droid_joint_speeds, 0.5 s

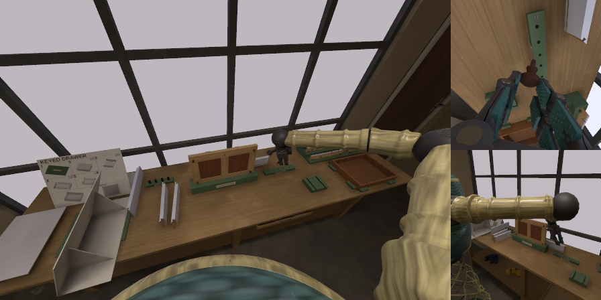R joints 101 55 59 103 68 78 -17, 767 -422 1010, 18 -38 -91, 91 -28 30, 27. Torso joints 816. Base. Head -5 41. Camera 135 -8 1673, 75 -6 -66, -8 -100 0

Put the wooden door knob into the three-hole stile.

[0.02, 0.14, 0.26, 0.51, -0.01, -0.14, 1.04, 1.00, -0.006, 0.000, 0.000, 0.000, 0.00, 0.00]
